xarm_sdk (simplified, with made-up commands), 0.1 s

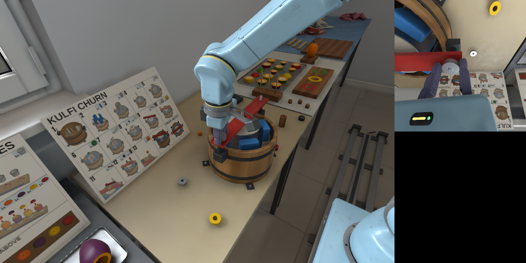R 482 37 198, 0 0 -100, -20 98 0, 36. Base. Camera 243 393 564, 52 -59 -62, -78 -62 -6
arm.set_servo_cartesian([482.0, 37.3, 197.9, 180.0, -0.2, -168.6])
arm.set_gripper_position(428)
base.move(0.0, 0.0, 0.0)

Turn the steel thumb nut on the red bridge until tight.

arm.set_servo_cartesian([474.4, 34.7, 197.9, 180.0, -0.2, -142.1])
base.move(0.1, -0.2, 0.0)
